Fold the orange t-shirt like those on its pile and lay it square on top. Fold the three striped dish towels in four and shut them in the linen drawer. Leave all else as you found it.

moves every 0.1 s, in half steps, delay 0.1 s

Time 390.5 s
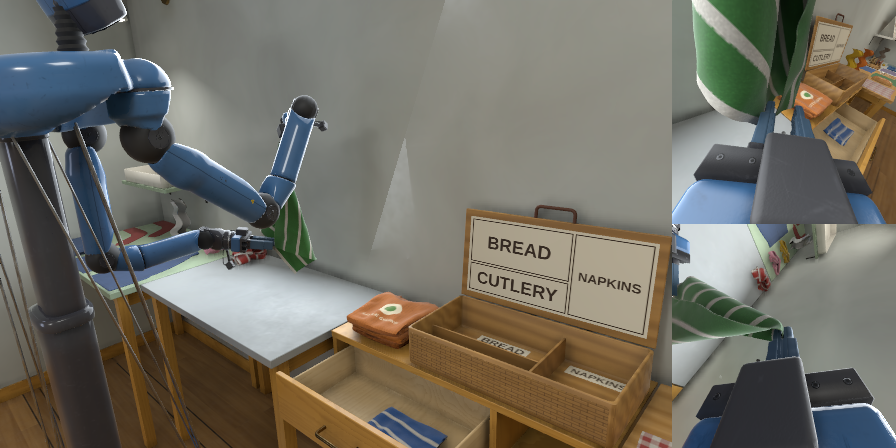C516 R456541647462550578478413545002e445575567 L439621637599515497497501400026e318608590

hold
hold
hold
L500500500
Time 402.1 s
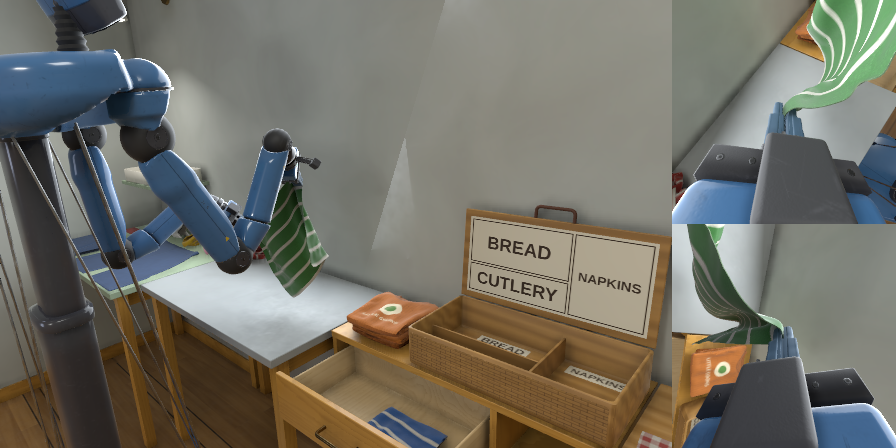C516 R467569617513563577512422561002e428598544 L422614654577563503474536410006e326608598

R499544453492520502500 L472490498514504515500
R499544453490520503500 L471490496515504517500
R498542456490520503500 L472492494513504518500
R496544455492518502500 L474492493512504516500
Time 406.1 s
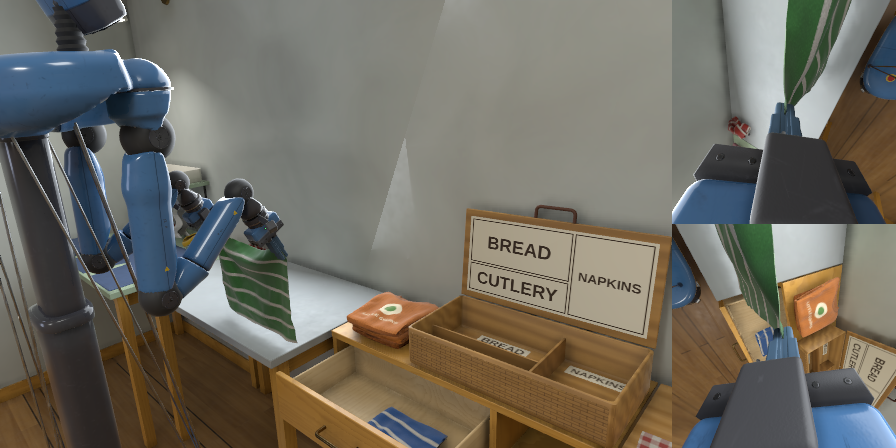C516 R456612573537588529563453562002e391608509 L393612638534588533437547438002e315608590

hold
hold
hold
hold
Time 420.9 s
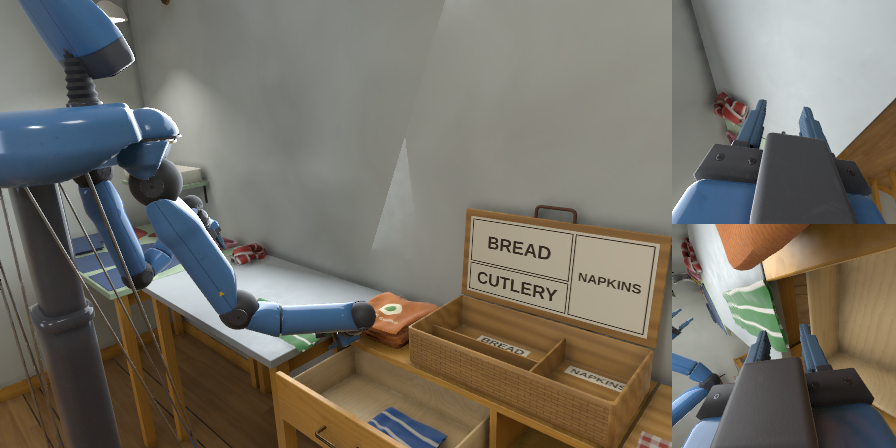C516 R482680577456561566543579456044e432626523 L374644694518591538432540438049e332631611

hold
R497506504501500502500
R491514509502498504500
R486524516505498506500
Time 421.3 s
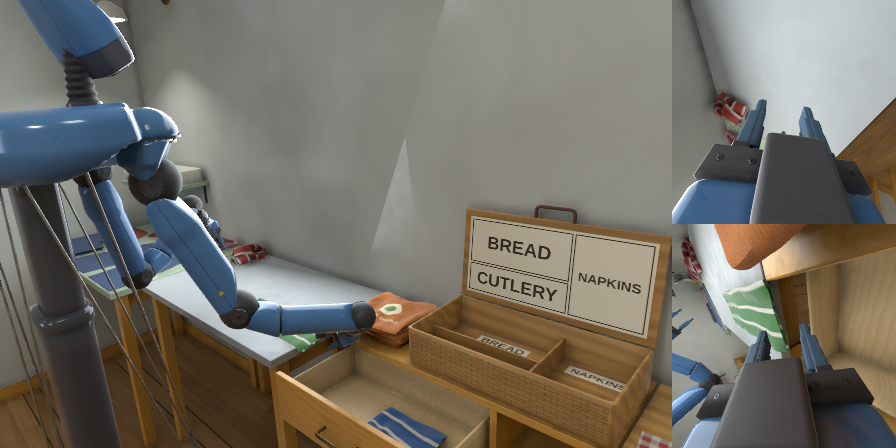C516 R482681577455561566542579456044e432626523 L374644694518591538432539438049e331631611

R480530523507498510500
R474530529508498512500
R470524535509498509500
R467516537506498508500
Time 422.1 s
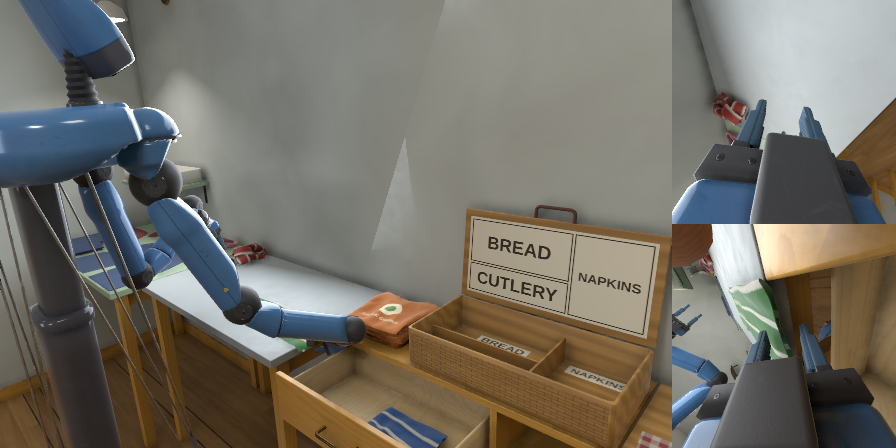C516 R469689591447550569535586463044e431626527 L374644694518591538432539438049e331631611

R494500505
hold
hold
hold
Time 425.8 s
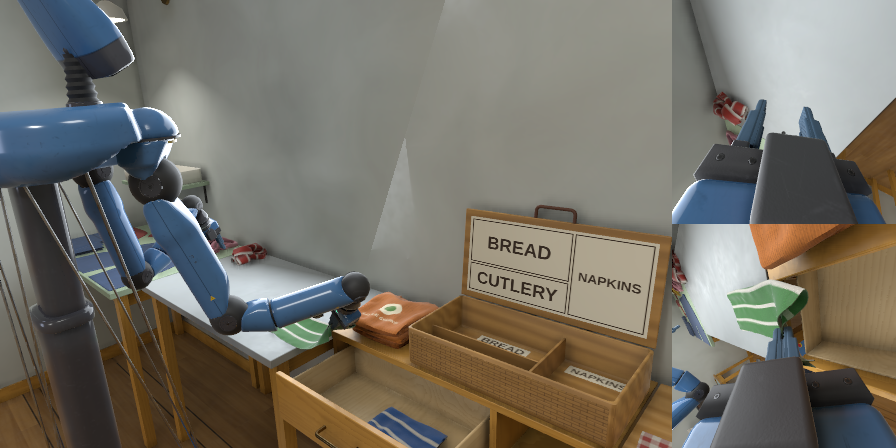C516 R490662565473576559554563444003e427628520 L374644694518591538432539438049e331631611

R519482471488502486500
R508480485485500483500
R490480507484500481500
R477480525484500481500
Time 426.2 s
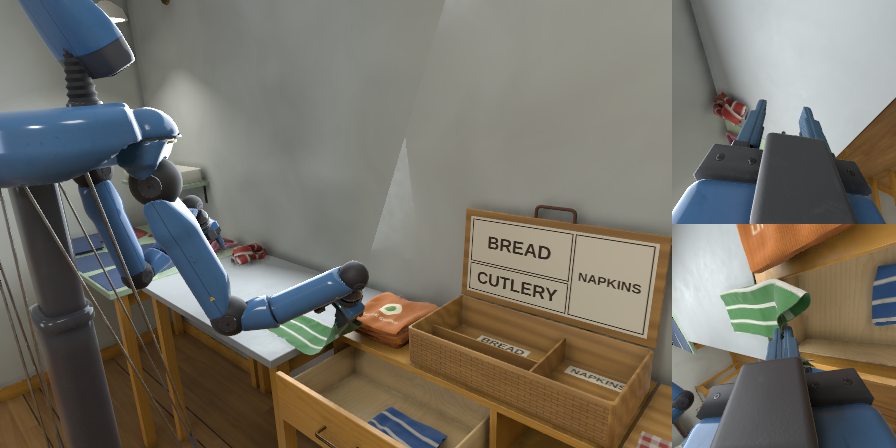C516 R493659560482583553560552439003e427629519 L374644694518591538432539438049e331631611

R470480533485500483500
R470482533486500485500
R470486535486502485500
R470490535486502485500
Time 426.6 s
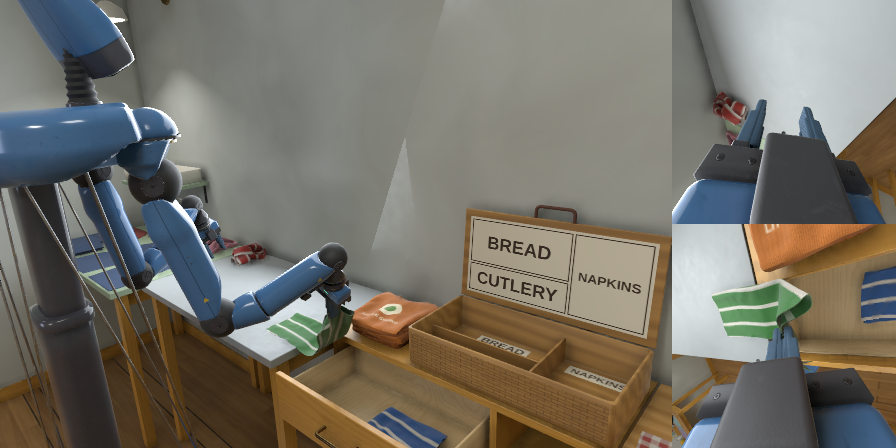C516 R487655566494590542566536433003e419631522 L374644694518591538432539438049e331631611

R469492536483500484500
R469494536480498483500
R469496536480498483500
R469498536480500483500
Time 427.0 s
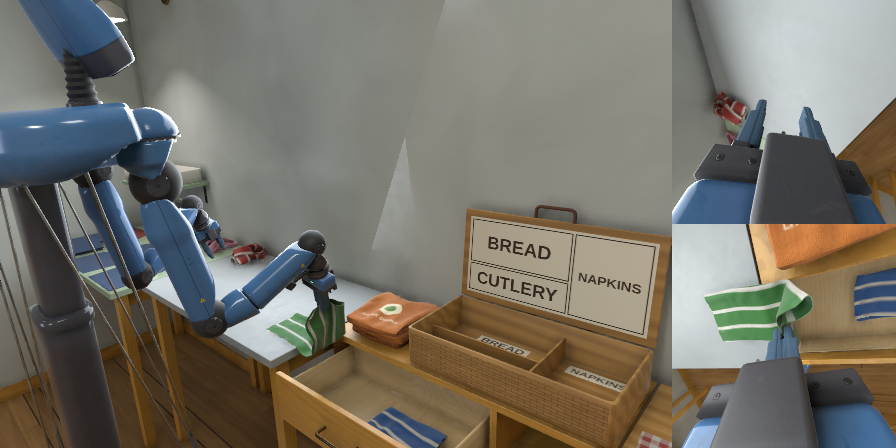C516 R480653575508596528569515429003e412632524 L374644694518591538432539438049e331631611

R470496535482500482500
R471496537482500482500
R471498537482500482500
R470498535480500483500
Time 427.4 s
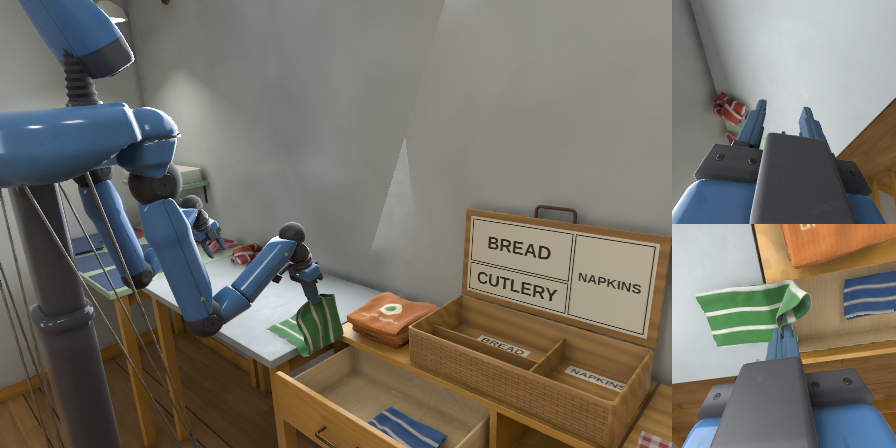C516 R474652582519597516570498428003e409632526 L374644694518591538432539438049e331631611

R469500536481500485500
R470500537481500485500
R470502537480500483500
R470506535483500484500
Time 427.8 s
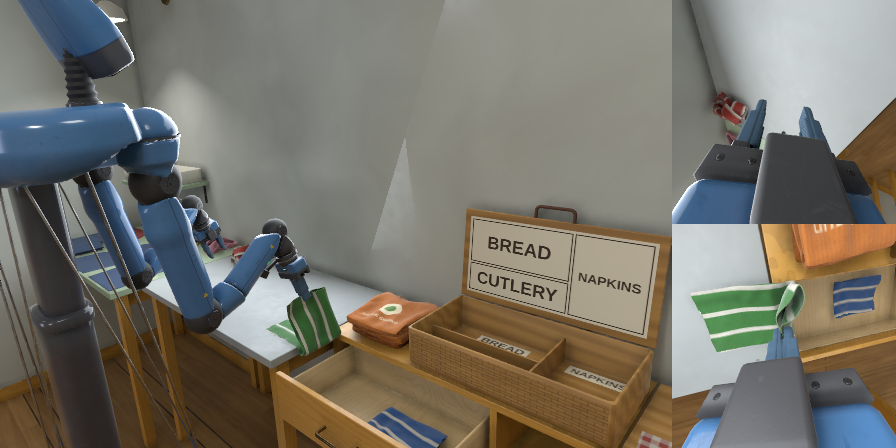C516 R466652591534594500568476431003e407632532 L374644694518591538432539438049e331631611

R470508535483500484500
R470510535483500484500
R470514533481500485500
R472516534481500485500
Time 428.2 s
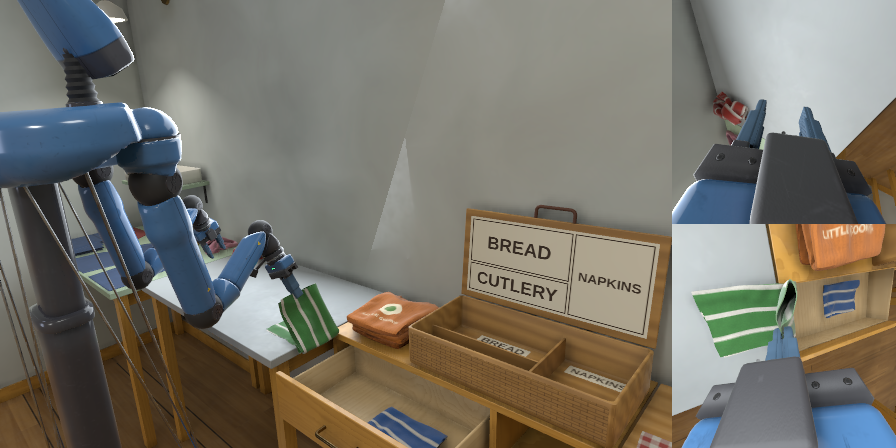C516 R459654599545588487563458435003e405631538 L374644694518591538432539438049e331631611

R472518534481500485500
R473522531481500485500
R474526529482502487500
R478530527483504488500
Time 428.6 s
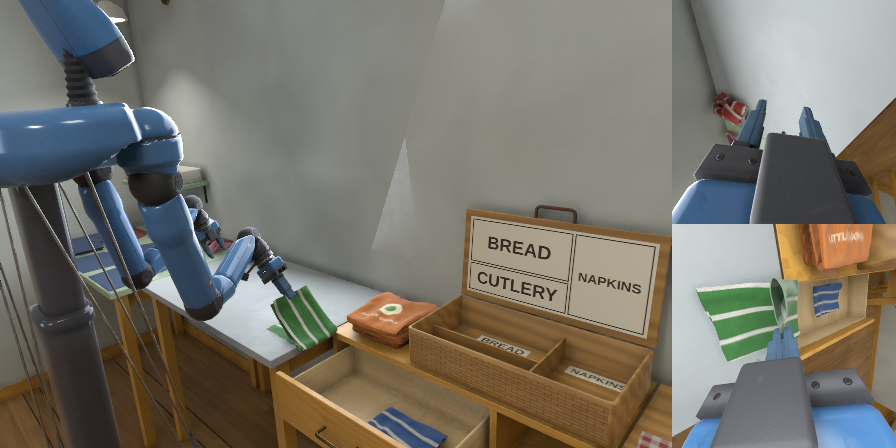C516 R453659606555579474557441442003e403628546 L374644694518591538432539438049e331631611

R480536523482504491500
R483538520485504492500
R487530515487504493500
R491520509491502496500
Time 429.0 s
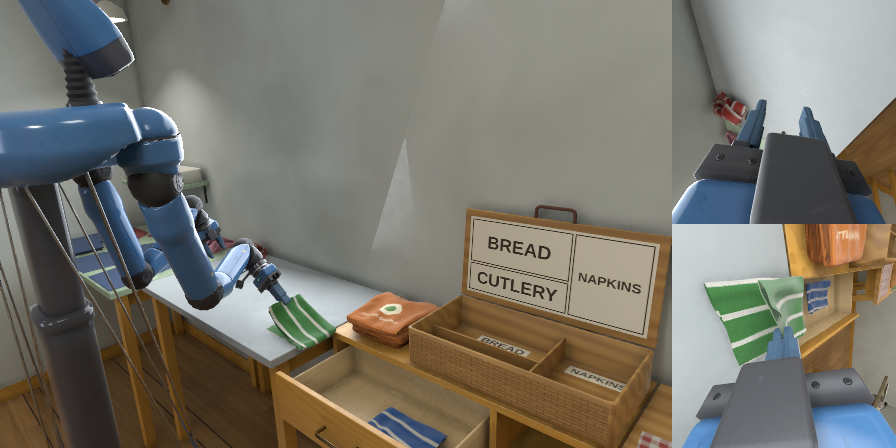C516 R449667611560570462550430449003e402625555 L374644694518591538432539438049e331631611

R495510503
hold
hold
R502500499
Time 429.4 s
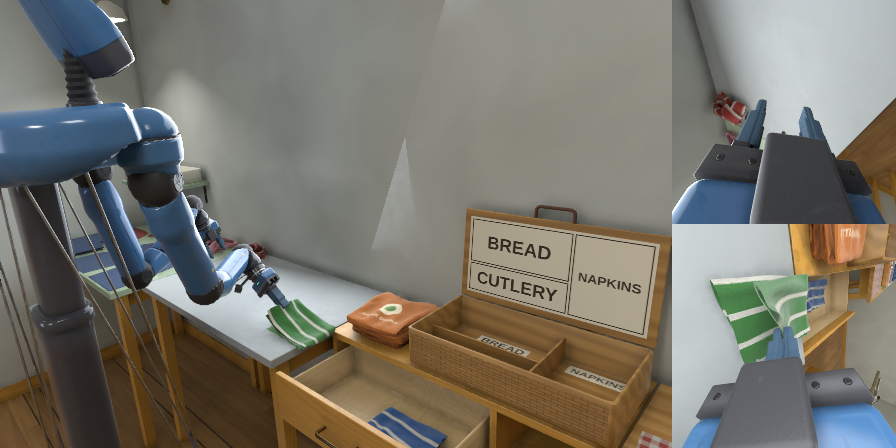C516 R448669612561569460549428450003e402624556 L374644694518591538432539438049e331631611

hold
hold
hold
hold
hold
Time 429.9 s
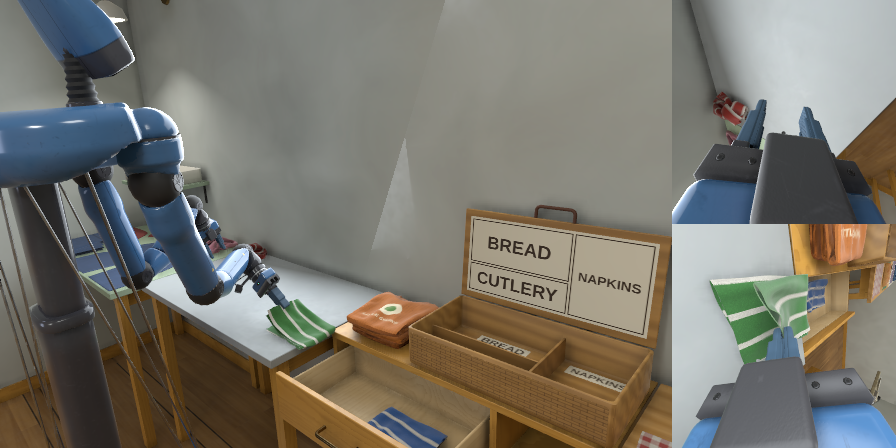C516 R448669612561569460549428450003e402624556 L374644694518591538432539438049e331631611

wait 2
R498506505496502497500
R497516508494502496500
R496524511492502497500
R497530513491504496500
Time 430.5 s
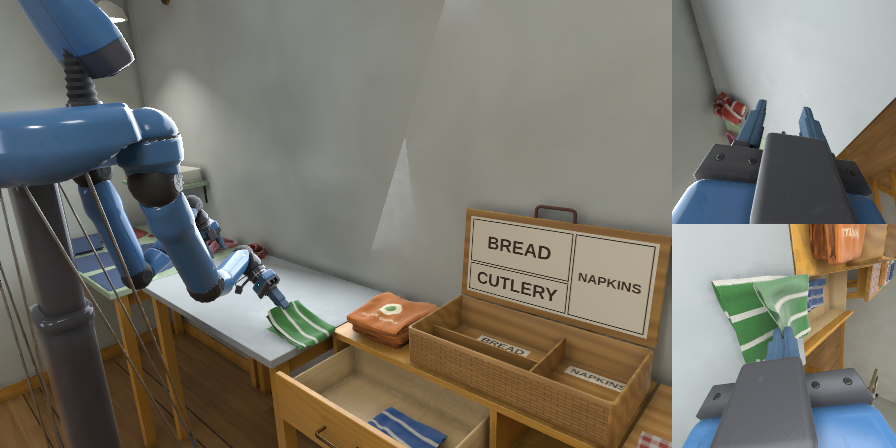C516 R448672613561566457547426452003e402622560 L374644694518591538432539438049e331631611

R496534511490504494500
R497534508490502494500
R499526507493502495500
R500516504496502497519
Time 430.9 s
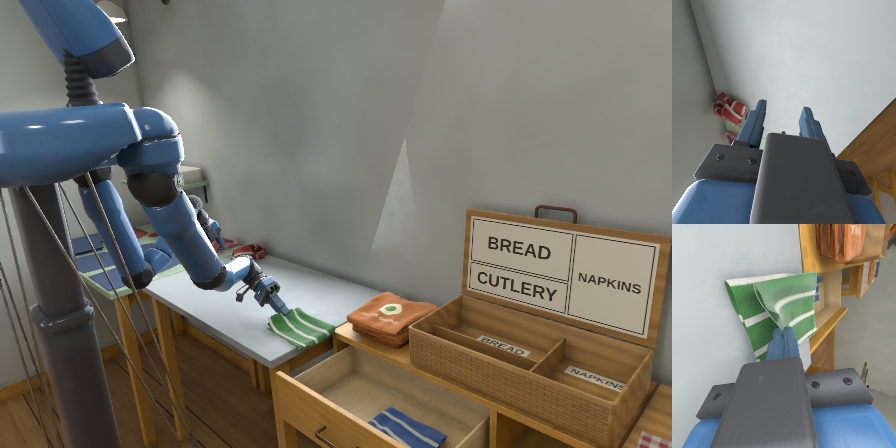C516 R448679615563559451542420457003e403615571 L374644694518591538432539438049e331631611

R498508501497500499500
hold
hold
hold
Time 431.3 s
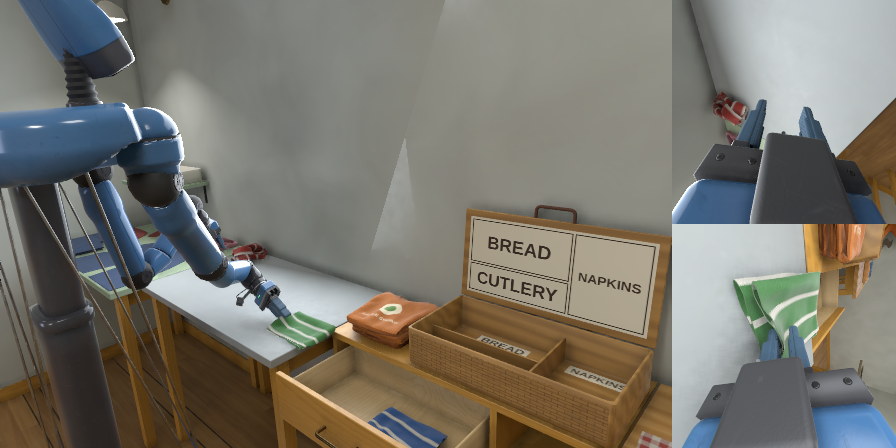C516 R447681616564558450541419458022e403613573 L374644694518591538432539438049e331631611

hold
R498500501
R489496510
R479492521
R475490526
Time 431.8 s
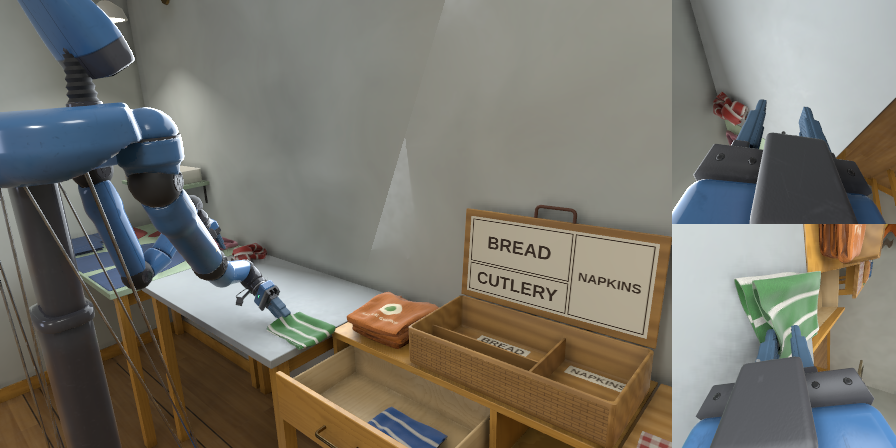C516 R446680616564558449541419458022e402612574 L374644694518591538432539438049e331631611

R477490525
R486494516
R496498504
hold
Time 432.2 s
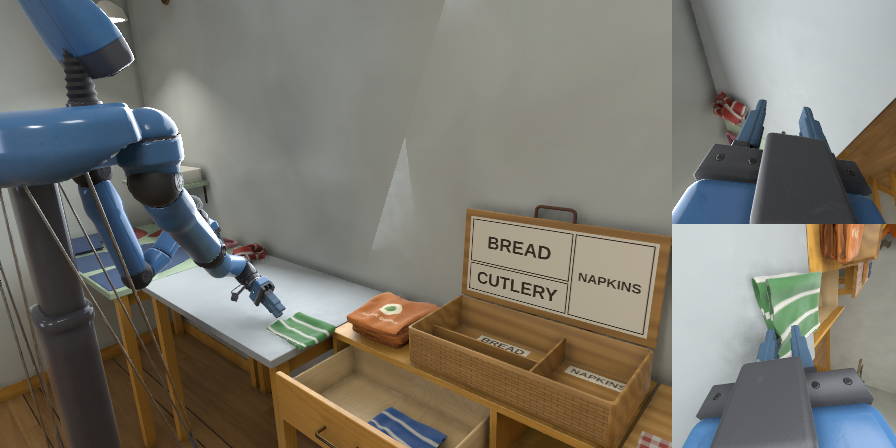C516 R442679621564558449541419458022e400606581 L374644694518591538432539438049e331631611

hold
hold
R503490496506500504503
R505480493511498508500
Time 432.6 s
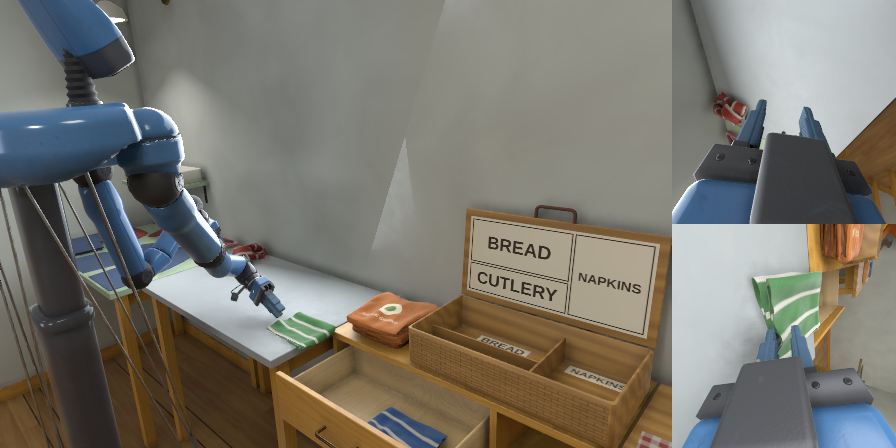C516 R442678621564559450541419458022e401609577 L374644694518591538432539438049e331631611

R511472486512498510505
R516464483517498512500
R517460480520496513503
R520464477521496514500
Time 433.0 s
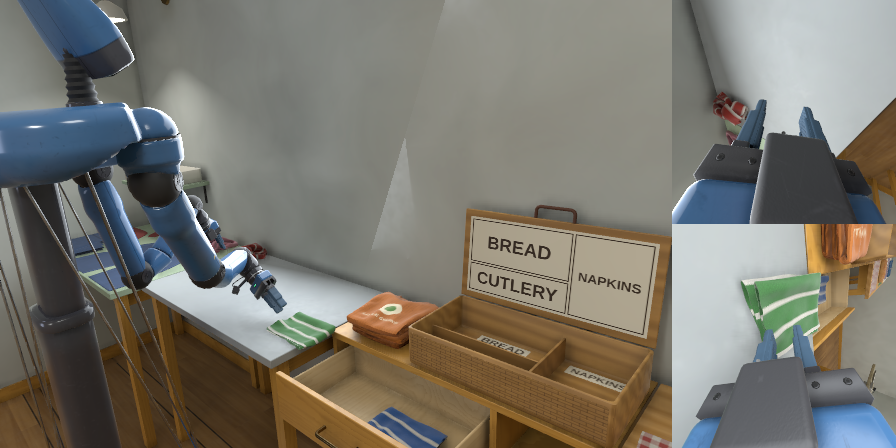C516 R444672618559570459549429449030e402621562 L374644694518591538432539438049e331631611

R523468475525496519500
R528476471526496521500
R531486469526498521504
R532492466525500523500
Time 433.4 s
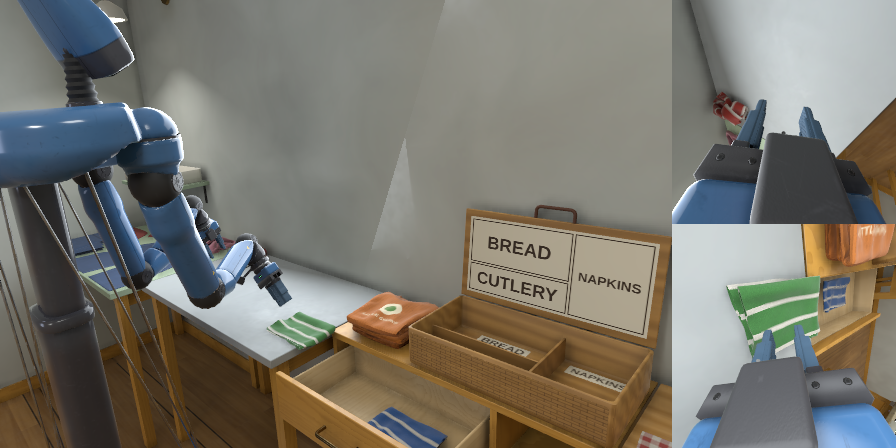C516 R450666613548584475560448439034e405627548 L374644694518591538432539438049e331631611

R533494463525502523500
R535494463525502523500
R538494463525500523503
R538496463525500523500
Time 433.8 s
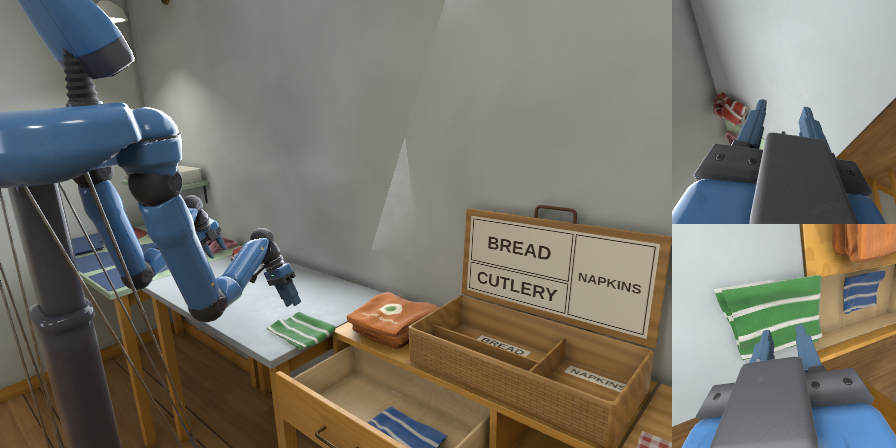C516 R458664605531595493567473431037e408630538 L374644694518591538432539438049e331631611

R537496462523500524500
R535496463523500524500
R534498465525500523504
R530500467525500523500
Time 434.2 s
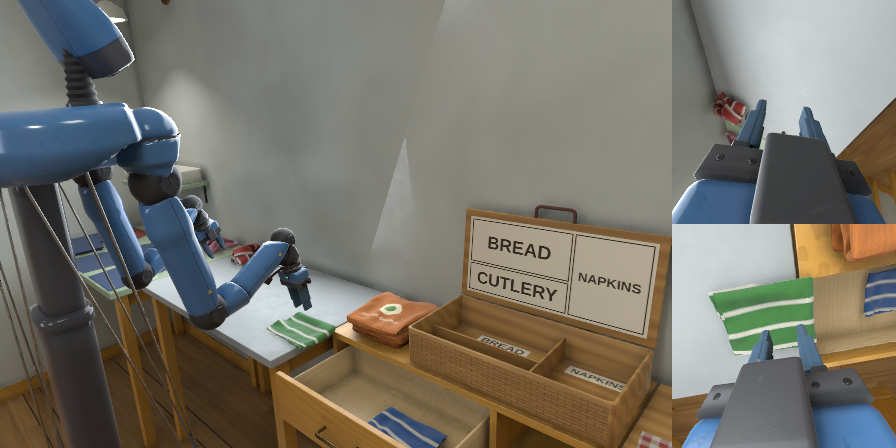C516 R465663598515598509570496429037e410631532 L374644694518591538432539438049e331631611

R528500471523500524500
R528502471523500524500
R528508471523500524504
R526514471523500524500
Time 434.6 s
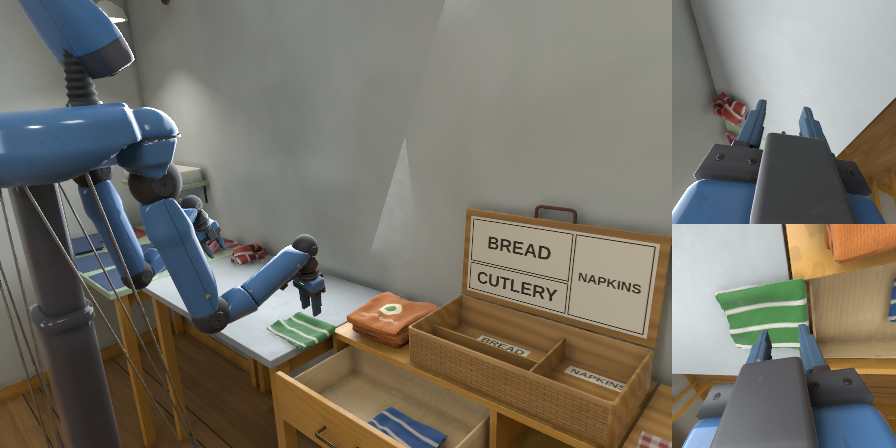C516 R472664590494595530568526431045e414631527 L374644694518591538432539438049e331631611

R527518473523500524500
R527522473523498524500
R526526476523498524504
R521532479524500526500
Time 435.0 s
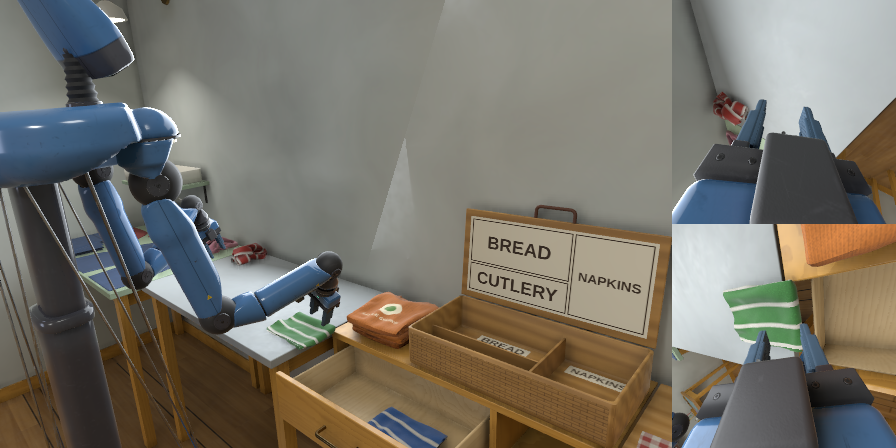C516 R477668585478587545562548438045e419630526 L374644694518591538432539438049e331631611

R516534483524500526500
R511536490523500524500
R503540496523498524500
R489546510521498523500
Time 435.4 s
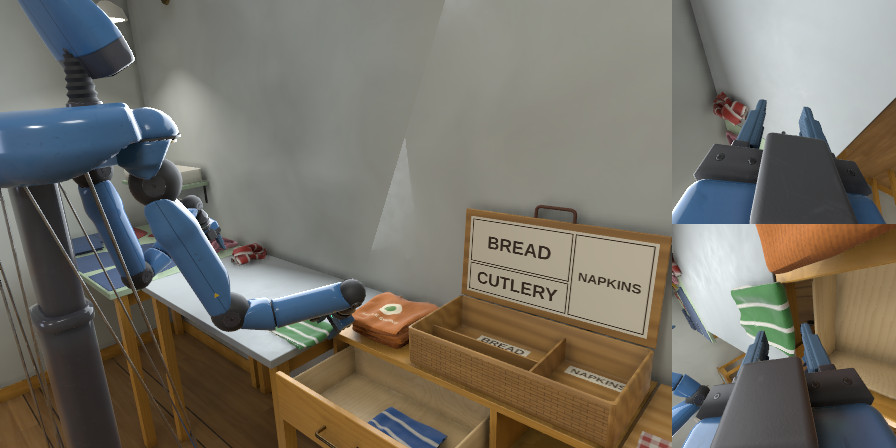C516 R481675581461570560550570449049e427628524 L374644694518591538432539438049e331631611

R477552525517498521500
R464544536515498517500
R455528545511498513500
R459514543506498508500
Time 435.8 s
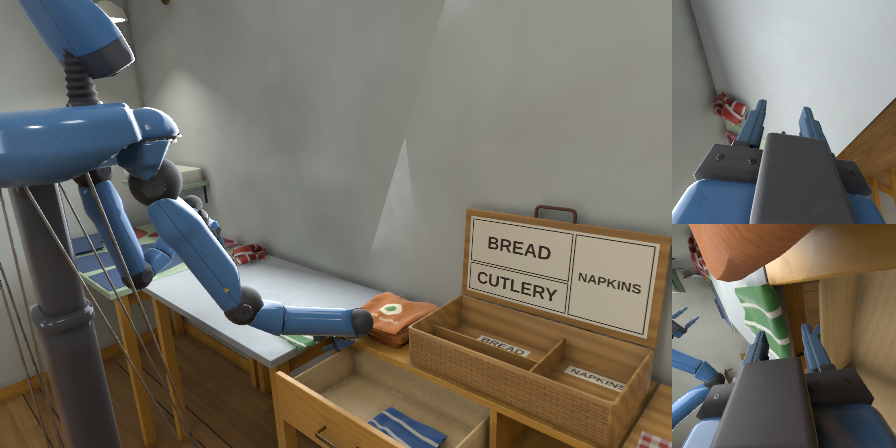C516 R476686586450553568538584462049e434625526 L374644694518591538432539438049e331631611

R467504532
R479500517
R492500506
hold
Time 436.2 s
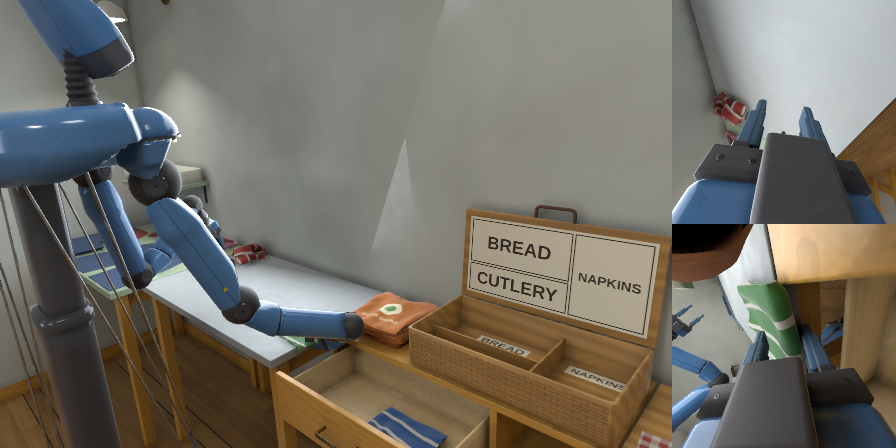C516 R469688593447550569535587464049e431626528 L374644694518591538432539438049e331631611

hold
R498498501500500500495
R500494500
R503488496500500500488
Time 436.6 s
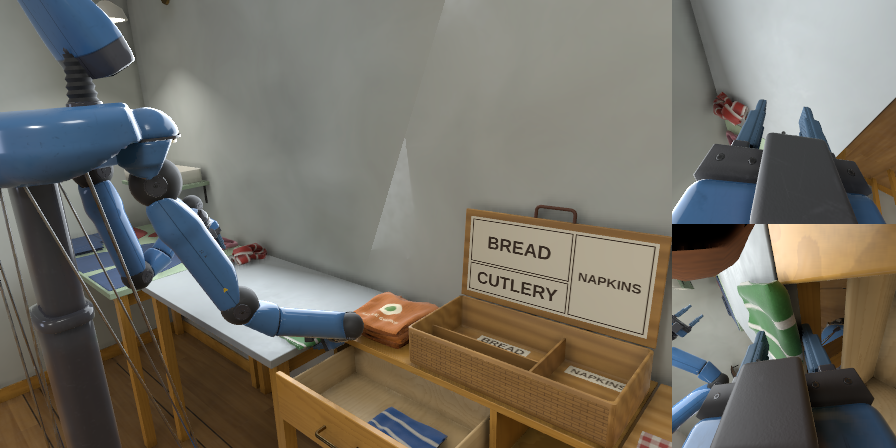C516 R469688593447550569535586464049e431626528 L374644694518591538432539438049e331631611

R503482496
R503482496500500500494
R504484496
R506486495500500500494
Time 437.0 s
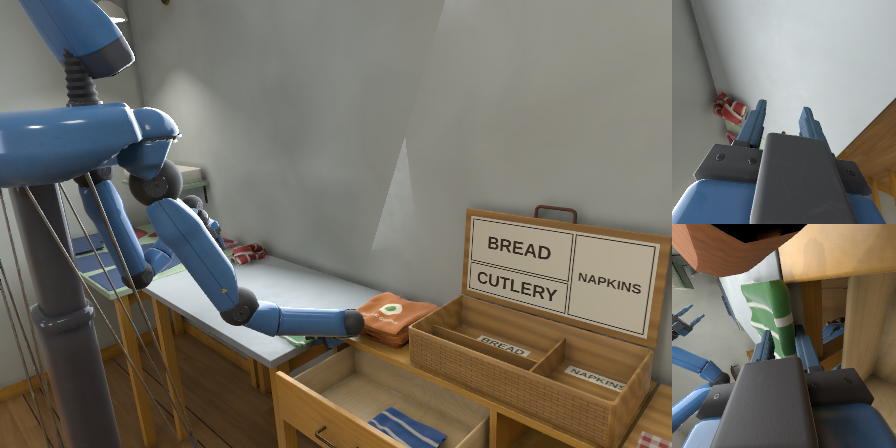C516 R470685592447550569535586464031e431626527 L374644694518591538432539438049e331631611

R504492496
R503494496500500500492
R504496498
R502502499500500500491
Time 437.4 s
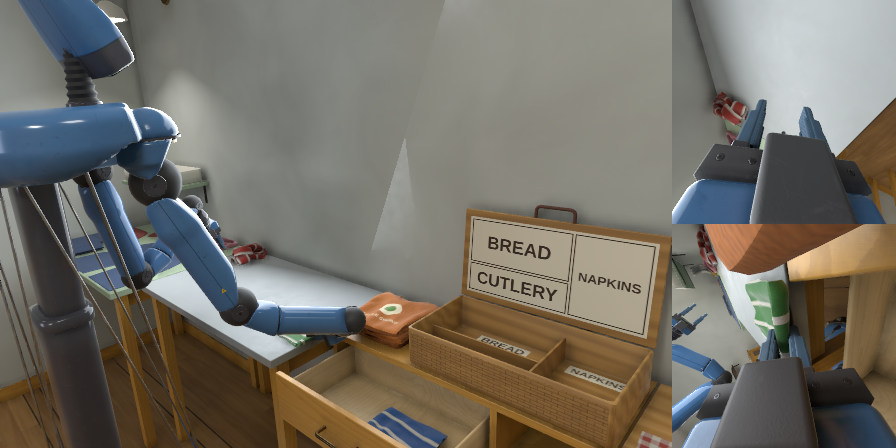C516 R471683591447550569535586464017e431626527 L374644694518591538432539438049e331631611

R502506499500500500483
R501506497
R501504497
hold
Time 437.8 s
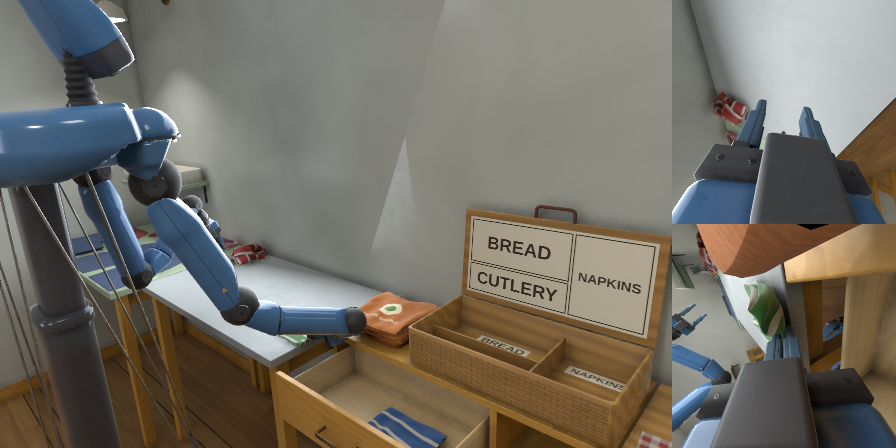C516 R471684591447550569535586464006e431626527 L374644694518591538432539438049e331631611

hold
hold
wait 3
R504488491498502496500
R510476479496506491500
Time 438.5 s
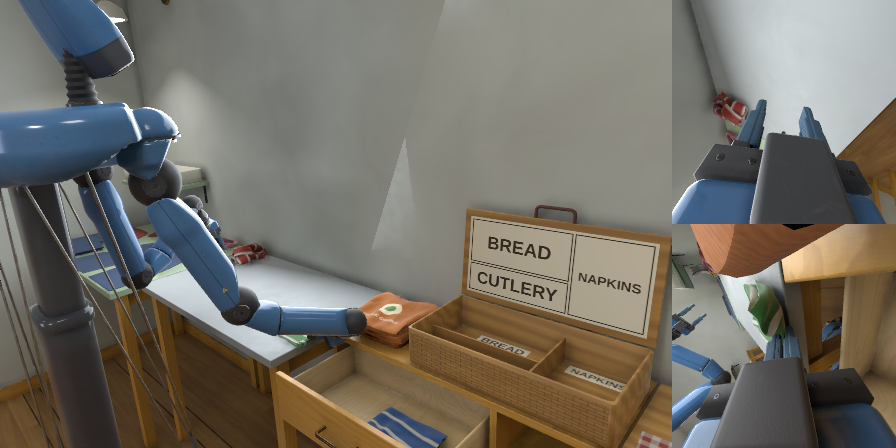C516 R472684591447551568535586464006e431627527 L374644694518591538432539438049e331631611

R514466471493508486500
R516460465491508482500
R521458461488508481500
R522458458488508479500
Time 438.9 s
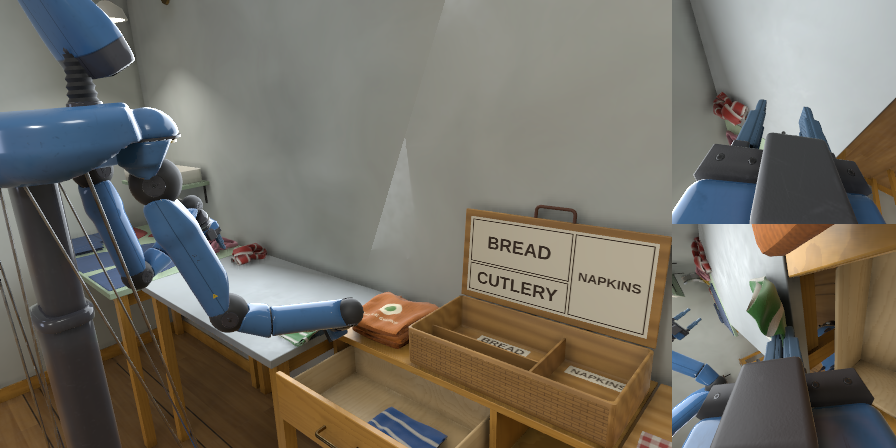C516 R475676584459561568543579456006e423630522 L374644694518591538432539438049e331631611

R522458460485504478500
R524460459482502478500
R524462459482502478500
R522464460482502478500
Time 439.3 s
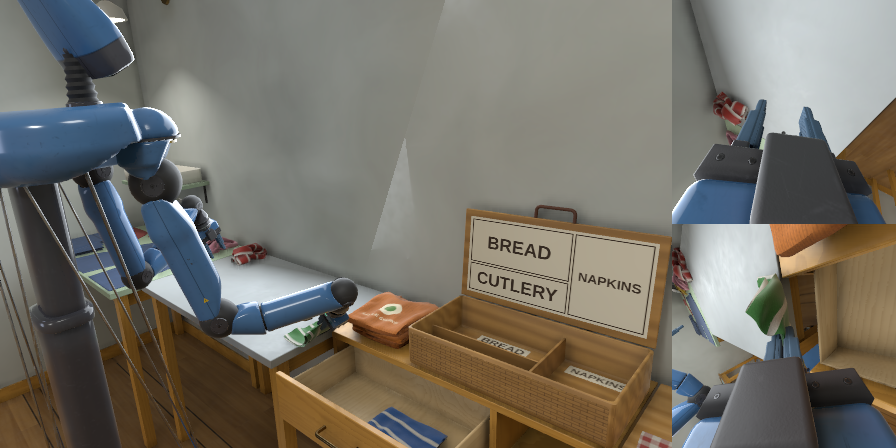C516 R481667574473575561554564445006e419631521 L374644694518591538432539438049e331631611

R524466459482502478500
R526470458482502478500
R529478459479502477500
R531484458479502477500
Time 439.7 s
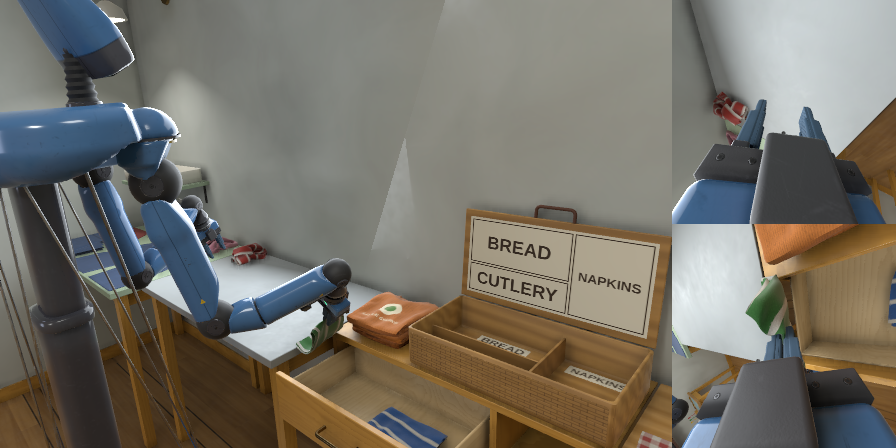C516 R486660565488586550563546437006e418631520 L374644694518591538432539438049e331631611

R534488456480502478500
R537490453479500479500
R538492450478500478500
R539494449479500479500
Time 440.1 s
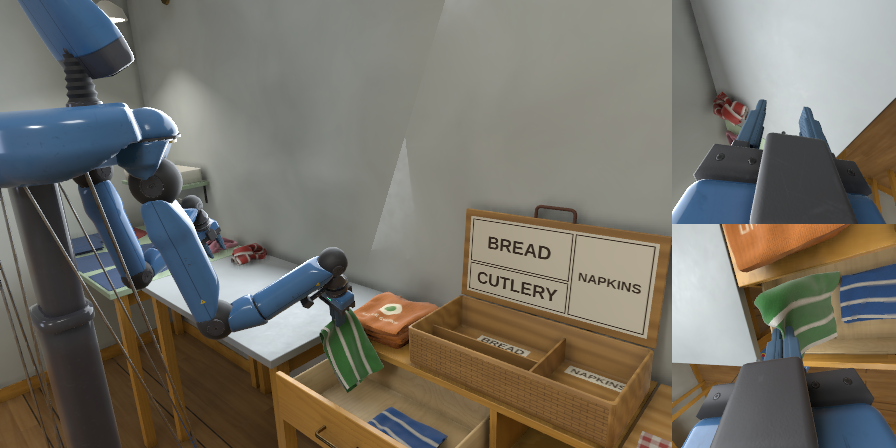C516 R494657555504593536568524431006e419631520 L374644694518591538432539438049e331631611

R541494448479500479500
R543494447478500478500
R543496447478500478500
R544496449479500479500
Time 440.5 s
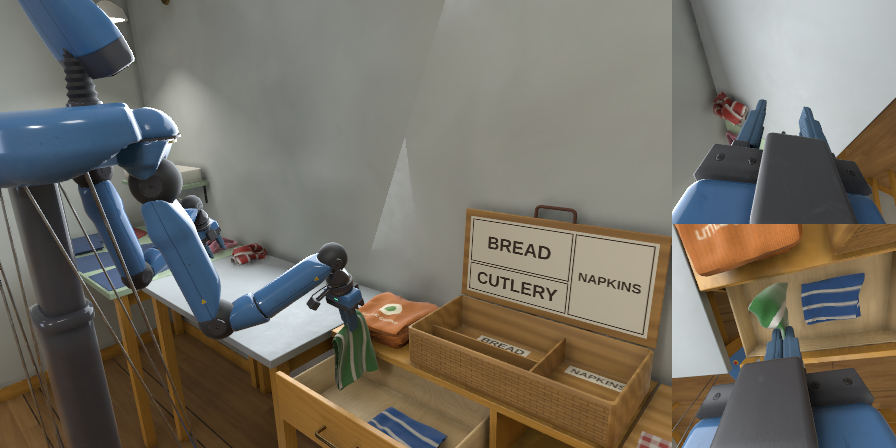C516 R503656545517596522570504429006e420631519 L374644694518591538432539438049e331631611

R545498451477502480500
R545500451478502482500
R547502450477502485500
R547504450475502486500
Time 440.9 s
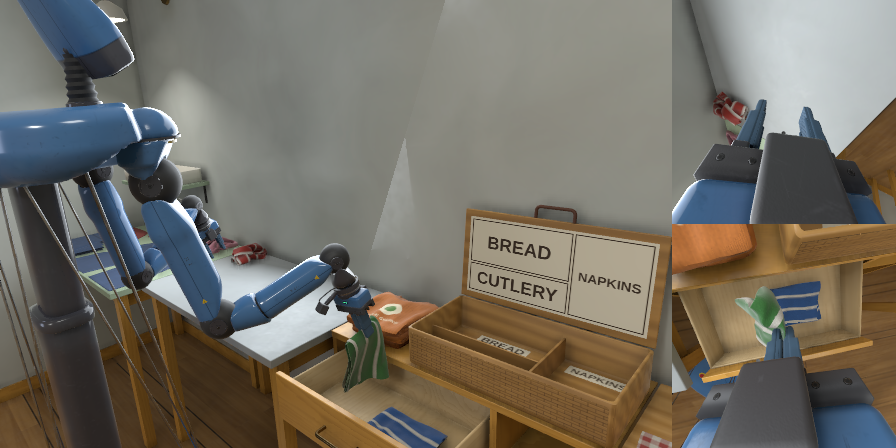C516 R513656533532595506569481430006e421630519 L374644694518591538432539438049e331631611

R548506452475502486500
R548508454478504487500
R548508454478504487500
R548510454476502487500
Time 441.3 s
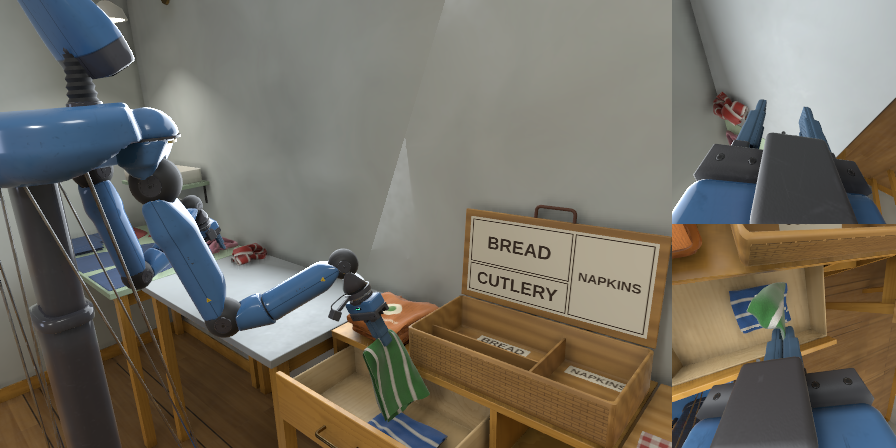C516 R524657522541590488564462433006e424629519 L374644694518591538432539438049e331631611

R548510454479502488500
R548512454479504488500
R549512455479506490500
R547514461482504491500
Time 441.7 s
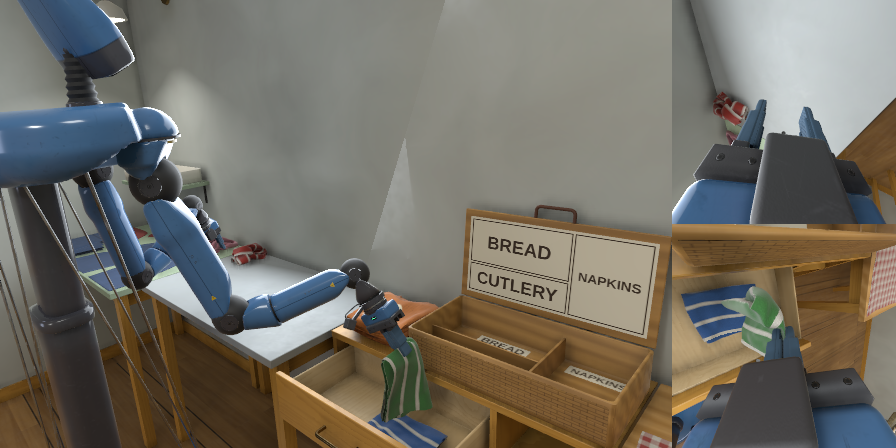C516 R535660512548583472559446440006e429628519 L374644694518591538432539438049e331631611

R538512472487504491500
R524508481490502494500
R513502491
hold
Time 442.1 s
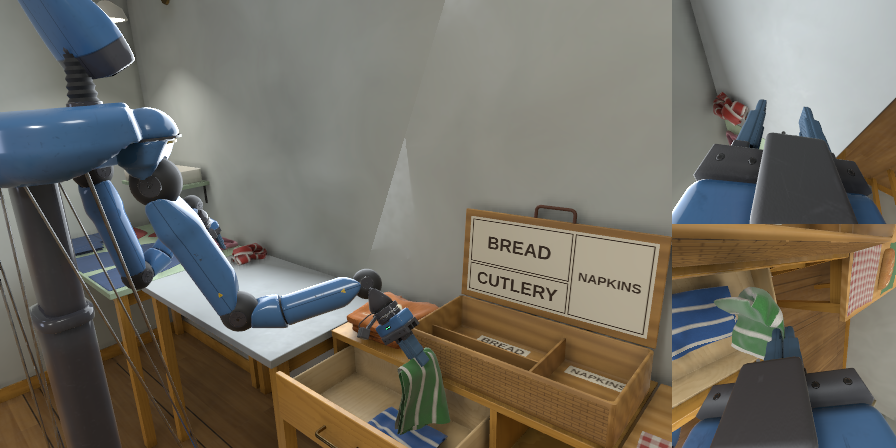C516 R543662505552576462554436445006e434626519 L374644694518591538432539438049e331631611

hold
hold
hold
hold
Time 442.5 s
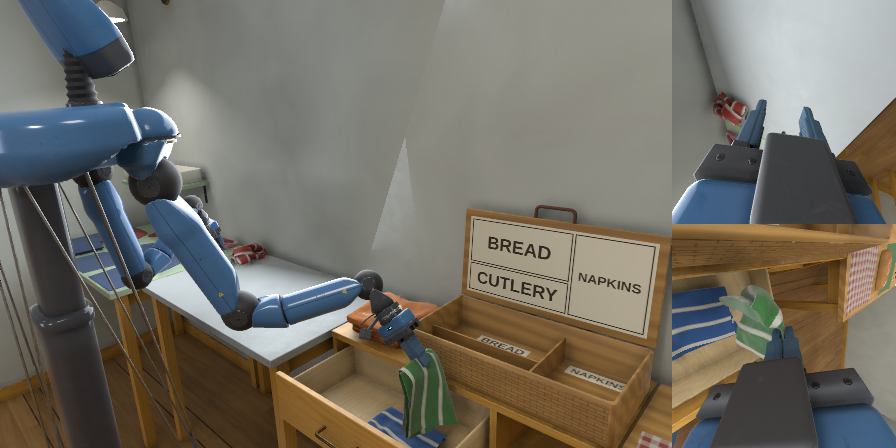C516 R544662505552576462554436446006e434626519 L374644694518591538432539438049e331631611

R500502500 L500502500
R500514500e500514500 L500512500e499514498
R500528500e500530500 L500528500e500530500
R498540501e498540501 L500540500e499540498
